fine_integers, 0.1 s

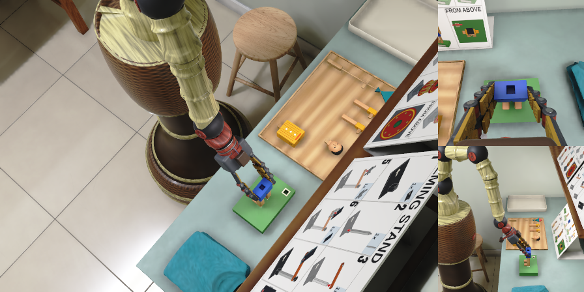R 584 -46 137, 56 13 -82, 23 -97 0, 56. Base. Camera 1010 -303 1541, -39 16 -91, 59 80 -12
58373,-4621,13743,-29101,-3318,-9200,5607,0,0,0

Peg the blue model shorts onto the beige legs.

58367,-4680,13481,-29098,-3321,-9219,4648,6,10,-1
